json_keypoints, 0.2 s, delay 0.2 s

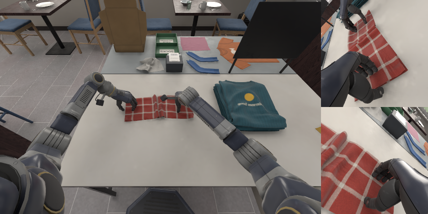R 601 -51 816, 0 0 -100, 100 8 0, 52, tips 15 13 124, 21 80 125, 4 80 125, -13 81 122, -28 83 109. L 555 235 816, 0 1 -100, -20 98 1, 39, tips 15 -20 124, 21 -74 125, 4 -74 125, -13 -75 122, -28 -77 109. Base. Head 5 52. Camera 109 7 1431, 61 5 -79, 9 -100 0
{"right": {"points": [600.4, -50.8, 935.6, 565.2, -53.9, 815.4, 636.6, -47.9, 815.7], "thumb": [15.1, 13.2, 124.3], "index": [20.9, 79.9, 125.3], "middle": [3.9, 79.8, 125.2], "ring": [-12.8, 81.4, 122.0], "little": [-27.6, 82.7, 109.4]}, "left": {"points": [555.4, 233.7, 935.9, 549.3, 264.0, 816.3, 560.8, 206.1, 815.6], "thumb": [15.1, -19.8, 124.0], "index": [20.8, -73.7, 125.1], "middle": [4.2, -74.0, 125.2], "ring": [-12.8, -74.8, 122.0], "little": [-27.6, -76.9, 109.5]}, "base": [0.0, 0.0, 0.000], "head": [0.087, 0.907]}

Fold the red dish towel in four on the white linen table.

{"right": {"points": [600.3, -50.6, 933.6, 564.8, -53.7, 813.6, 636.1, -47.8, 813.7], "thumb": [15.3, 13.8, 124.7], "index": [20.9, 79.5, 125.2], "middle": [3.9, 80.3, 125.5], "ring": [-12.8, 81.7, 121.9], "little": [-27.4, 83.2, 109.2]}, "left": {"points": [555.3, 236.9, 933.9, 549.0, 267.5, 814.3, 560.7, 209.3, 813.5], "thumb": [15.2, -19.7, 124.0], "index": [21.5, -74.4, 125.2], "middle": [4.1, -73.7, 125.1], "ring": [-12.8, -74.6, 121.9], "little": [-27.5, -76.6, 109.5]}}
